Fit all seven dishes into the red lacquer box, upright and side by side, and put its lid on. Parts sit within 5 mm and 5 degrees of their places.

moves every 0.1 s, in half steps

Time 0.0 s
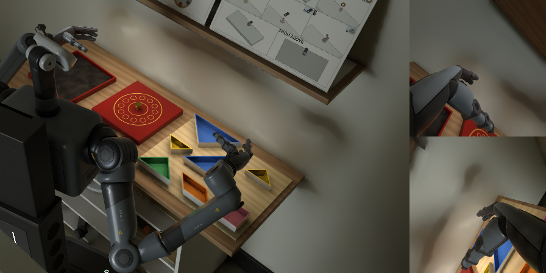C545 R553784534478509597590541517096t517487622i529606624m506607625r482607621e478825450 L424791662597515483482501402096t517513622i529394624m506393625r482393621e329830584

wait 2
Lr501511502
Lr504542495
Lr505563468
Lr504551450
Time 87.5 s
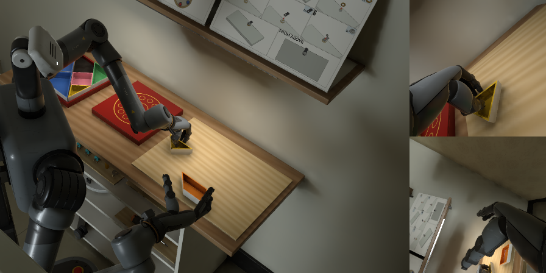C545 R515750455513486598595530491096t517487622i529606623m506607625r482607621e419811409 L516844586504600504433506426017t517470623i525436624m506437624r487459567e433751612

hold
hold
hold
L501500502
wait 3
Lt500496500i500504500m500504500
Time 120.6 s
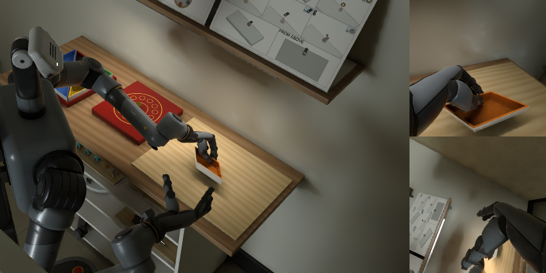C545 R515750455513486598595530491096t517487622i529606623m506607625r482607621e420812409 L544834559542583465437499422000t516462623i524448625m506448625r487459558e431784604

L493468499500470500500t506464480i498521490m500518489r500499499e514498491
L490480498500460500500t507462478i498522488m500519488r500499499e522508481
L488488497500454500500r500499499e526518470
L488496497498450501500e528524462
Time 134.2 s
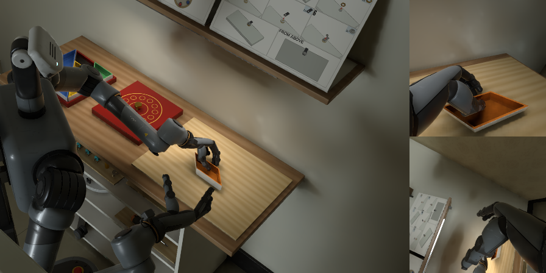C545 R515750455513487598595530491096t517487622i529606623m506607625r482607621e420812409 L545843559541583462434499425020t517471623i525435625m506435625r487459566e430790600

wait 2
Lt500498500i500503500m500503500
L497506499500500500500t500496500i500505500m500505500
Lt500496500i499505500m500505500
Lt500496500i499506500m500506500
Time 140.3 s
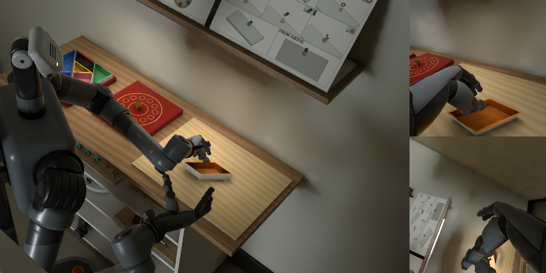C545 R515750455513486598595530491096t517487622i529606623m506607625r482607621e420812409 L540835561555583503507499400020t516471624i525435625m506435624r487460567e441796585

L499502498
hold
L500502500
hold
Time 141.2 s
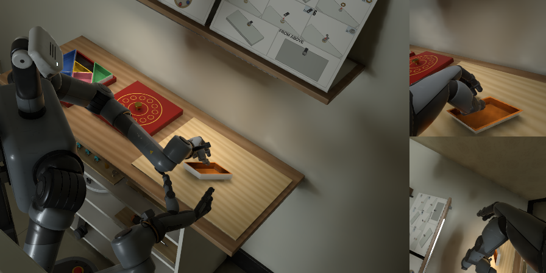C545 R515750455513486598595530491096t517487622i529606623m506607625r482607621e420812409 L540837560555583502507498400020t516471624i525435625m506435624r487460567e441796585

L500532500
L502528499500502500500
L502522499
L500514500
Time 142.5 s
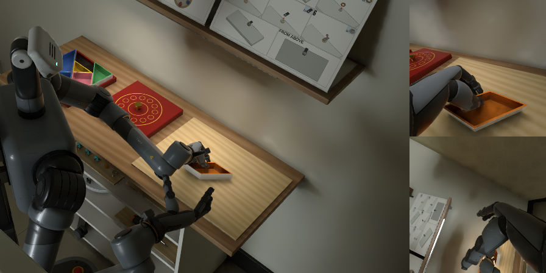C545 R514750455513486598595530491096t517487622i529606623m506607625r482607621e420812409 L540843561555584502506498400005t516463624i525442625m506442625r487460565e441798583

Lt500494500i500505500m500506500
Lt500500499i499505500m500505500
Lt502484494i499507497m500507496r500500499
Lt505469485i499514493m500513491r500500497
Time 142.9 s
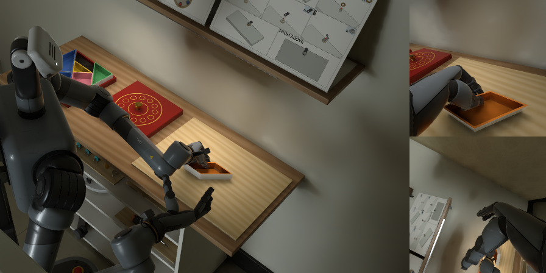C545 R514750455513486598595530491096t517487622i529606623m506607625r482607621e420812409 L540843561555584502506498400000t516462624i524446625m506446625r487460565e441798583

Lt507459476i499519490m500518488
L497500499r500500497
L498492501m500518489r500500497
L500476500t507464480i499518491m500517490
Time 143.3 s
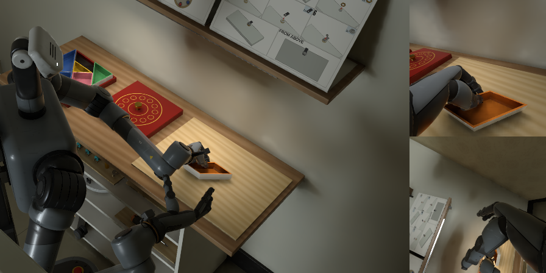C545 R515750455513486598595530491096t517487622i529606623m506607625r482607621e420812409 L540843561555584502506498400000t516459623i524446624m506446624r487459561e440798583

L500462500t505470485i499514493m500514492r500500497e505486511
L500454500500504500500t505472487i499513494m500513493
L503450501500510500500t506468484i499516493m500515492r500499497
L503458501500520500500t507465481i499518492m500517490
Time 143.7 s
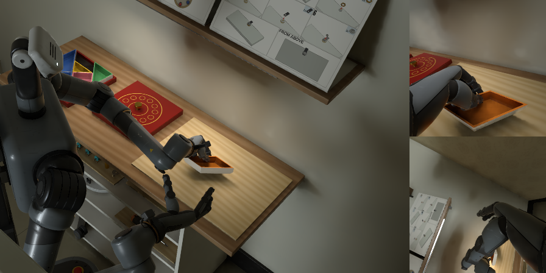C545 R515750455513486598595530491096t517487622i529606623m506607625r482607621e420812409 L540834560555584500502498400000t516460623i524446624m506446624r487459558e441795586

L505468502500530500500t507461477i498520490m500519488r500499499
L508480503500540500500t507462478r500499499
L510488502499546498500e474474548
L512496501499550498500t508462478e472472549
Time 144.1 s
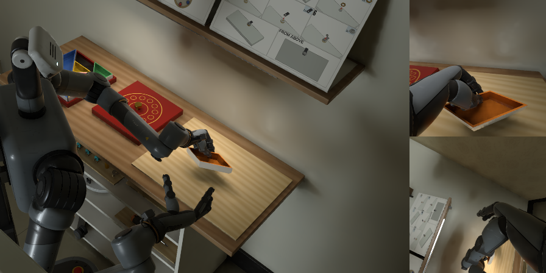C545 R515750455513486598595530491096t517487622i529606623m506607625r482607621e420812409 L542829560553583485475498403000t516459623i524446624m506446624r486458556e436791595

L513498500498552501500e472474542
L512502501498548501500e476478534
L509506500499540498500e482480527
L506510499499532498500
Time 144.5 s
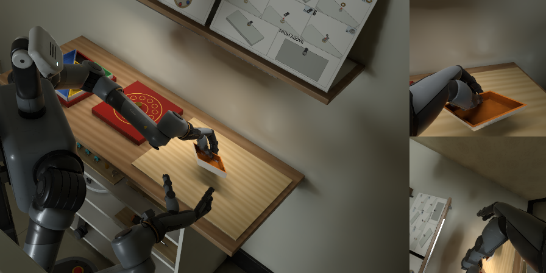C545 R515750455513486598595530491096t517487622i529606623m506607625r482607621e420812409 L544830560545583467443498418000t516459623i524446624m506446624r486458556e431786602

L505508502500524500500
L503510501498512501500
L503508501498504501500
hold
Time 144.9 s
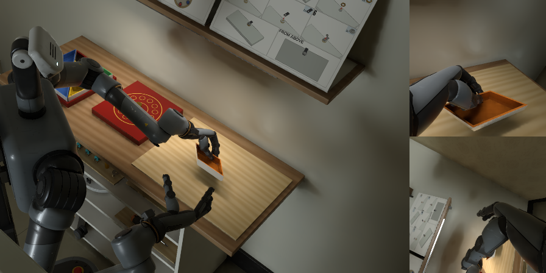C545 R515750455513486598595530491096t517487622i529606623m506607625r482607621e420812409 L545832559541583462434498425000t516459623i524446624m506446624r486458556e430785604

L500500500
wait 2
L499504498
L499512498501500497500
L499522498500502496500
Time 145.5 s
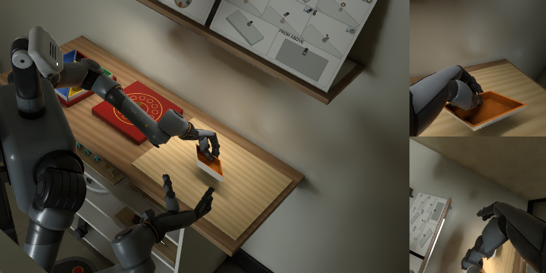C545 R515750455513487598595530491096t517487622i529606623m506607625r482607621e420812409 L545834559541583462434498425000t516459623i524446624m506446624r486458556e430786603

L499528498500502496500
L500534500500500496500
L501536497502500495500
L500530500
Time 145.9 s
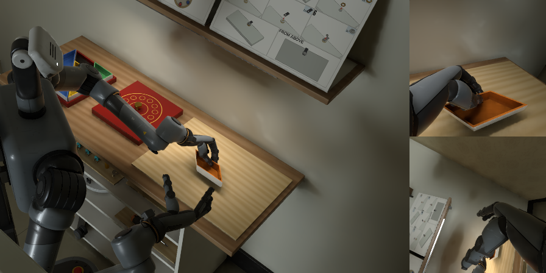C545 R515750455513487598595530491096t517487622i529606623m506607625r482607621e420812409 L545841559544582462434501425000t516459623i524446624m506446624r486458556e429790601

L500522500e500506496
L500512500e501502497
L500508500e501502497
Le499502498
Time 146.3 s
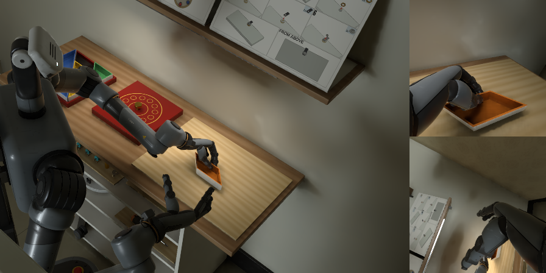C545 R515750455513486598595530491096t517487622i529606623m506607625r482607621e420812409 L545844559544581463434502425000t516459623i524446624m506446624r486458556e429791600

hold
hold
L500502500t504479491i499511495m500510495
L500498500t500499500i500501500m500501500
L500496500t500501500i500499500m500499500
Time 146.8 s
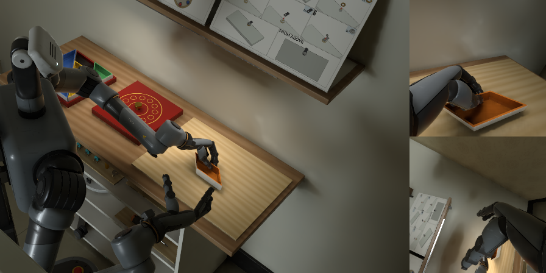C545 R515750455513486598595530491096t517487622i529606623m506607625r482607621e420812409 L545843559544582463434502425000t516461624i524445625m506445625r486458556e429791600

Lt500501500i500499500m500499500
Lt500501499i500498499m500498499
Lt500501499i500497499m500498499
L498498501t501509500i501492500m500492500r500501504
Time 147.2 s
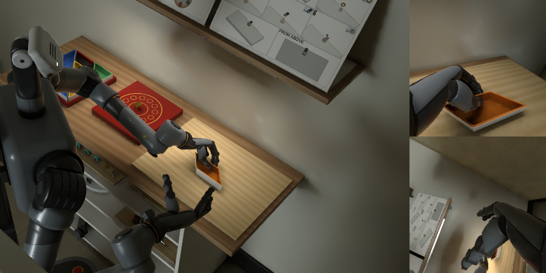C545 R515750455513486598595530491096t517487622i529606623m506607625r482607621e420812409 L545843559544582463434502425004t516463623i525442624m506443624r486458556e429791600

L498496501t501509500i501492501r500502506
L500486500m500494501r500502508
L500472500
L500466500499500503500m500499500r500500504
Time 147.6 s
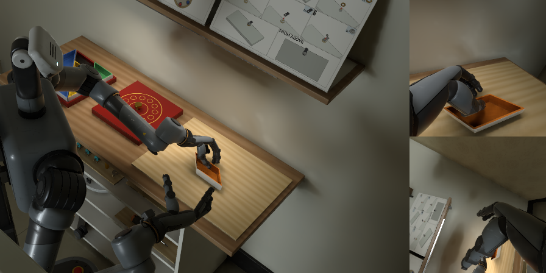C545 R515750455513486598595530491096t517487622i529606623m506607625r482607621e420812409 L545839559544582463434501425020t517471623i525435625m506436625r487460565e429790601

L499466503e508478512
L498474501498500505500
L499484503r500500501
L500494500500500504500
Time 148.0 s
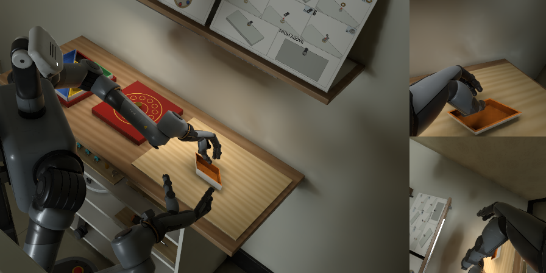C545 R515750455513486598595530491096t517487622i529606623m506607625r482607621e420812409 L545834559541583462434499425020t517472623i525435625m506435625r487460566e430786603

hold
L500502500
hold
hold
L500506500
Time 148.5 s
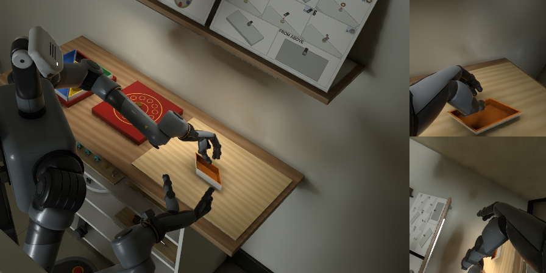C545 R515750455513486598595530491096t517487622i529606623m506607625r482607621e420812409 L545835559541583462434498425020t517472623i525435625m506435625r487460567e430786603

L500512500
L500520500
L502528499
L502532499
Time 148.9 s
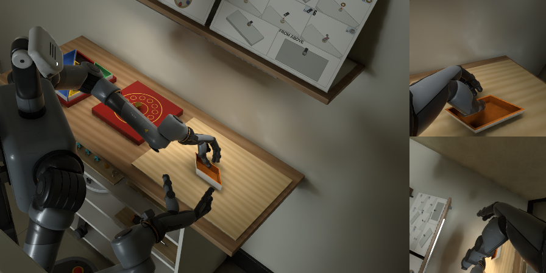C545 R515750455513487598595530491096t517487622i529606623m506607625r482607621e420812409 L545840559540583462434498425020t517472623i525435625m506435625r487460567e430788602

L502530499
L500522500500502500500
L500514500
hold
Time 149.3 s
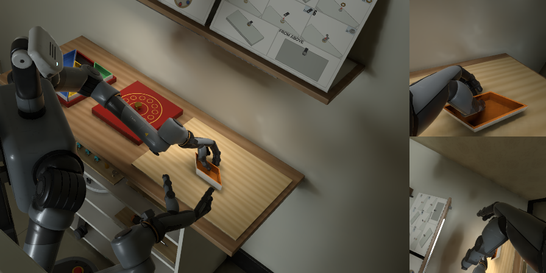C545 R515750455513486598595530491096t517487622i529606623m506607625r482607621e420812409 L546843559540583462433498426020t517472623i525435625m506435625r487460566e430790600

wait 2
Lt500499501i500503500m500503500
Lt500496501i500505500m500505500
Lt500496500i499505500m500505500
Lt500494500i499506500m500505500
